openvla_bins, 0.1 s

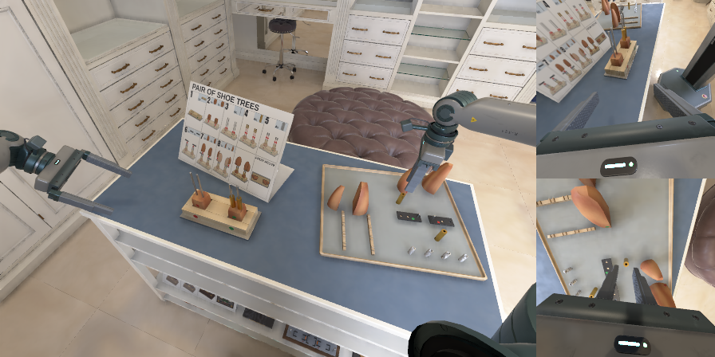R 440 16 783, 0 70 72, 46 -64 62, 33. L -426 36 723, 79 42 46, 2 72 -69, 128. Base. Head -19 46. Camera 680, 0 -69 -72

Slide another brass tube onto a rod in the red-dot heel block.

128 129 129 128 128 128 66 128 128 128 128 128 128 255 128 128 128 128 128
